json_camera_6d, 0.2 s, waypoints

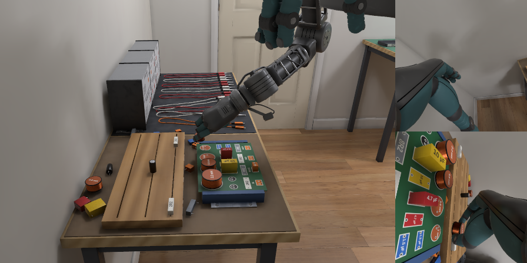R 10 11 944, -53 45 72, -64 35 -68, 13, tips 16 28 124, 15 68 125, 6 45 63, -10 43 56. L 119 -107 326, 1 89 45, 90 -21 38, 96, tips 15 12 123, 21 -106 124, 4 -106 125, -13 -107 122. Base. Camera 514, -1 -89 -45
{"right": {"position": [0.010, 0.011, 0.944], "rotation": [0.556, 0.825, -0.105, -0.642, 0.345, -0.685], "gripper": 0.013, "thumb": [0.016, 0.028, 0.124], "index": [0.015, 0.068, 0.125], "middle": [0.006, 0.045, 0.063], "ring": [-0.010, 0.043, 0.056]}, "left": {"position": [0.119, -0.107, 0.326], "rotation": [-0.432, -0.406, 0.805, 0.902, -0.206, 0.380], "gripper": 0.096, "thumb": [0.015, 0.012, 0.123], "index": [0.021, -0.106, 0.124], "middle": [0.004, -0.106, 0.125], "ring": [-0.013, -0.107, 0.122]}, "base": [0.000, 0.000, 0.000]}

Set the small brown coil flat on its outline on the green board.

{"right": {"position": [0.027, 0.021, 0.952], "rotation": [0.508, 0.851, -0.134, -0.687, 0.306, -0.659], "gripper": 0.000, "thumb": [0.017, 0.042, 0.121], "index": [0.017, 0.053, 0.121], "middle": [0.006, 0.044, 0.063], "ring": [-0.010, 0.042, 0.056]}, "left": {"position": [0.119, -0.107, 0.326], "rotation": [-0.432, -0.406, 0.805, 0.902, -0.205, 0.381], "gripper": 0.096, "thumb": [0.015, 0.012, 0.123], "index": [0.021, -0.106, 0.124], "middle": [0.004, -0.106, 0.125], "ring": [-0.013, -0.107, 0.122]}, "base": [0.000, 0.000, 0.000]}
